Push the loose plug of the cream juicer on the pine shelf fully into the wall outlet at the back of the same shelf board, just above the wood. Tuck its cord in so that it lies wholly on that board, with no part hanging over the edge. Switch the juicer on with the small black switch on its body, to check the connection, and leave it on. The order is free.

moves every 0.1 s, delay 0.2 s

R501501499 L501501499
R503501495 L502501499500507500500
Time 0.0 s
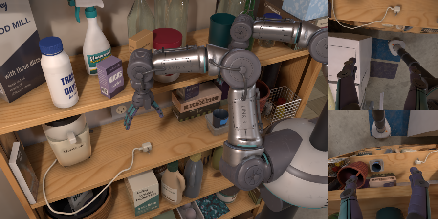C542 R555645448500600500408500460083t500450596i508549597m492549597e606605426 L486643395500600500592500540083t500550596i508451597m492451597e542599390

R505501489 L504501500500517500500
R508501483 L507501501500528500500
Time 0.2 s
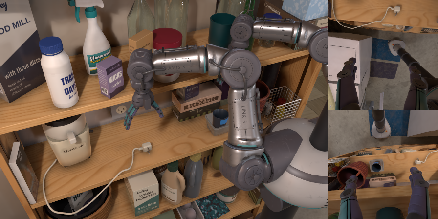C542 R555645447500600500408500460083t500450596i508549597m492549597e606605426 L486643395500600500592500539083t500550596i508451597m492451597e542599390

R510501477 L509501502500536500500
R510500477 L509500501500538500500
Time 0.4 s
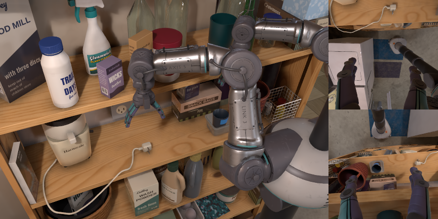C542 R555646446500600500408500460083t500450596i508549597m492549597e608604426 L487643395500600500596500529083t500550596i508451597m492451597e542599389

R508500482 L508501501500535500500
R505501489 L506501501500524500500
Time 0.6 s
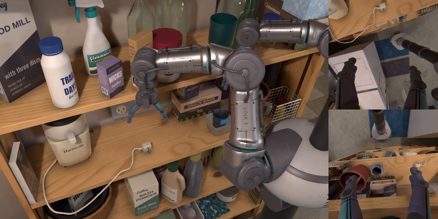C542 R558645440500600500408500460083t500450596i508549597m492549597e611601423 L489643396500600499600500495083t500550596i508451597m492451597e543597386

R502501495 L502501501500511500500
hold
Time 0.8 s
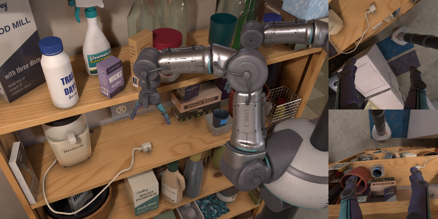C542 R560645437500600500408500460083t500450596i508549597m492549597e613600421 L491643396500600500596500471083t500550596i508451597m492451597e544596383

hold
hold
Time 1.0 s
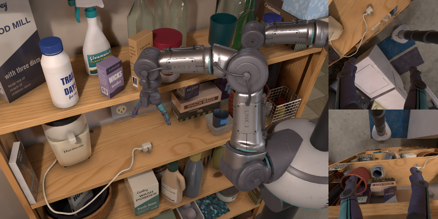C542 R560645436500600500408500460083t500450596i508549597m492549597e613599421 L491643397500600499594500466083t500550596i508451597m492451597e544595382

hold
L502501497
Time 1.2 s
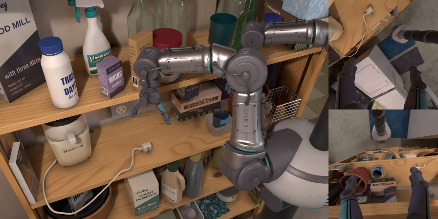C542 R560645436500600500408500460083t500450596i508549597m492549597e613599421 L491643397500600499594500466083t500550596i508451597m492451597e544595382

R502502497 L502501497
L501501497
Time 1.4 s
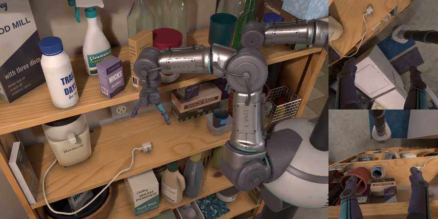C542 R560645436500600500408500460083t500450596i508549597m492549597e613599421 L491643397500600500594500466083t500550596i508451597m492451597e544595382

hold
hold
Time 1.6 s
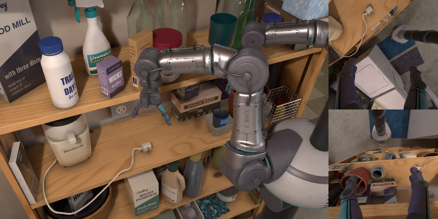C542 R560646436500600500408500460083t500450596i508549597m492549597e613599421 L491643396500600500594500466083t500550596i508451597m492451597e545595382

hold
hold
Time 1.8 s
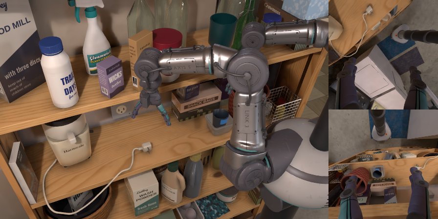C542 R560646436500600500408500460083t500450596i508549597m492549597e614599421 L491643396500600500594500466083t500550596i508451597m492451597e545595382

R501503498 L501504499e501503502
R501508499e500507500 L501509499e501508502
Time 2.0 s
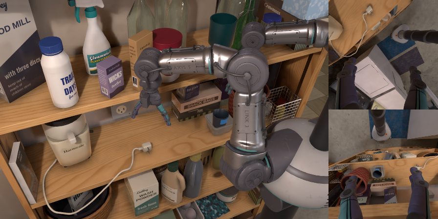C542 R560646436500600500408500460083t500450596i508549597m492549597e614599421 L491643396500600500594500466083t500550596i508451597m492451597e545595382

R501514499e500514500 L501514499e501514501
R501520499e500519500 L501519499e500519500
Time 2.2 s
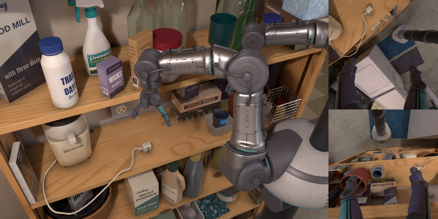C542 R560646436500600500408500460083t500450596i508549597m492549597e614599421 L491644396500600499594500466083t500550596i508451597m492451597e545596382

R501525499e500521500 L501524499e500521500
R501527499e500521501 L501527499e500521500
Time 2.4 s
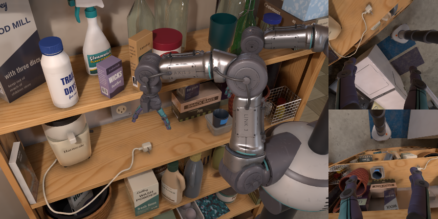C542 R560649436500600500408500460083t500450596i508549597m492549597e614602421 L491647396500600499594500466083t500550596i508451597m492451597e545599382

R501524498e500521500 L501524499e500520500
R500522498e500520500 L501523498e500520500
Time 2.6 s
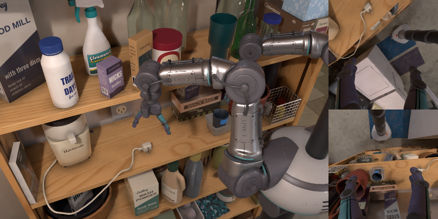C542 R560656436500600500408500460083t500450596i508549597m492549597e614607421 L491654396500600499594500466083t500550596i508451597m492451597e545603383

R500521499e500520500 L501521498e500520500
R501521499e500520500 L500520499e500520500
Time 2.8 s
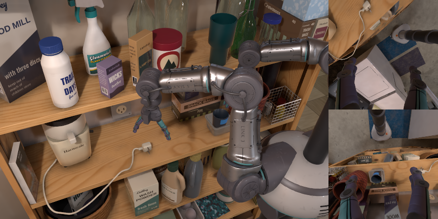C542 R560660436500600500408500460083t500450596i508549597m492549597e614612421 L491658396500600499594500466083t500550596i508451597m492451597e545608383

R501521499e500520499 L500521499e500520499
R501521499e500520499 L501521499e500520499
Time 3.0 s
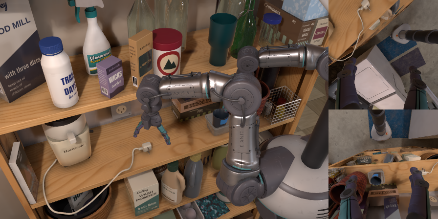C542 R560665436500600500408500460083t500450596i508549597m492549597e613616421 L491663396500600500594500466083t500550596i508451597m492451597e545612383

R501521498e500520500 L501521499e501520500
R501520498e501520500 L501520499e500520500
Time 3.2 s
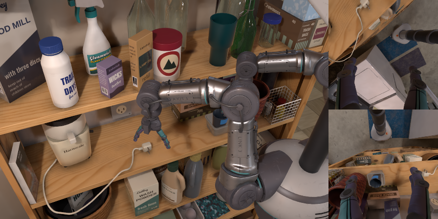C542 R560670436500600500408500460083t500450596i508549597m492549597e613620421 L491668396500600499594500466083t500550596i508451597m492451597e545617383

R501520499e500520500 L501520498e500520499
R501520499e500520500 L501520498e500520499
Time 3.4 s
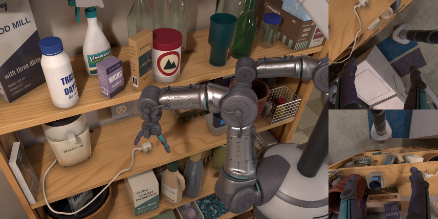C542 R560674436500600500408500460083t500450596i508549597m492549597e613625421 L491672396500600500594500466083t500550596i508451597m492451597e545621383

R501520499e500520500 L501521499e500520500
R501520499e500520500 L501521499e500520500
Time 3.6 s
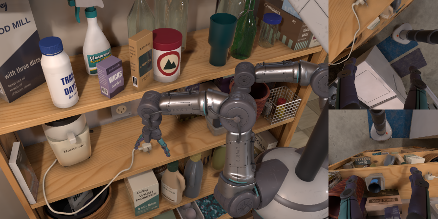C542 R560678436500600500408500460083t500450596i508549597m492549597e613629421 L491675396500600499594500466083t500550596i508451597m492451597e545626383

R501519499e500520499 L501519499e500520500
R501515499e500520499 L501515499e500520499
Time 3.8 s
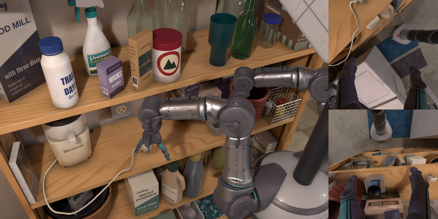C542 R560683436500600500408500460083t500450596i508549597m492549597e614634421 L491681396500600499594500466083t500550596i508451597m492451597e545630383

R500510498e500513499 L500509499e500513499
hold
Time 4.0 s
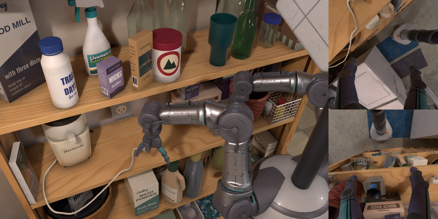C542 R560687436500600500408500460083t500450596i508549597m492549597e614638421 L491685396500600499594500466083t500550596i508451597m492451597e545635383

R501501499
hold
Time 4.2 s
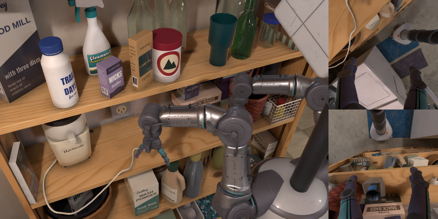C542 R560688436500600500408500460083t500450596i508549597m492549597e614642421 L491686396500600499594500466083t500550596i508451597m492451597e545638382

R501502499
hold
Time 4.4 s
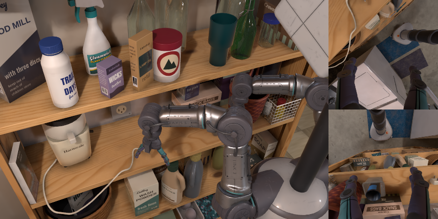C542 R560688436500600500408500460083t500450596i508549597m492549597e614642421 L491686396500600500594500466083t500550596i508451597m492451597e545638382

L501505500500504500500t500497500i500503500m500503500
L501514504499514501500t500494500i500506500m500506500
